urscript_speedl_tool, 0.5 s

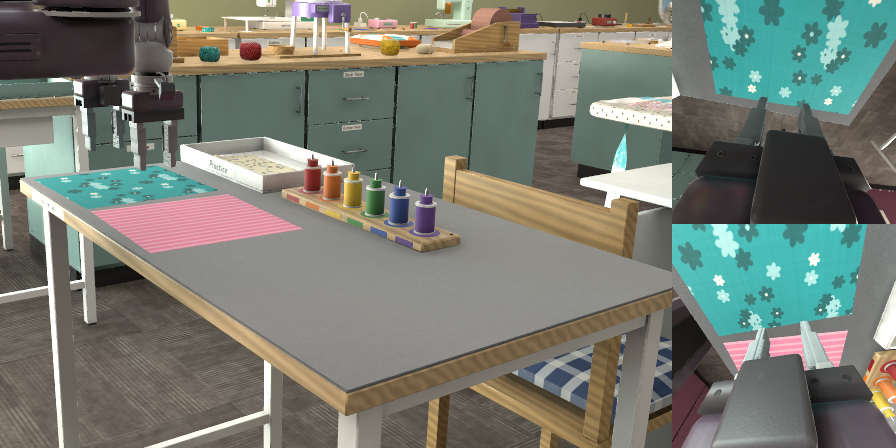R -309 314 1465, 1 100 -1, 79 0 62, 46. L -441 316 1633, 0 100 -1, -79 0 -61, 46. Base. Camera 378, 1 28 96, 100 -3 0

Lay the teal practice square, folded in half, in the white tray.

speedl(in_tool([0.000, -0.010, 0.019, 0.00, 0.00, 0.00]), a=5) # right
rq_move(131) # right
speedl(in_tool([-0.001, 0.011, 0.019, 0.00, 0.00, 0.00]), a=5) # left
rq_move(131) # left
set_base([0.000, 0.000, 0.000])
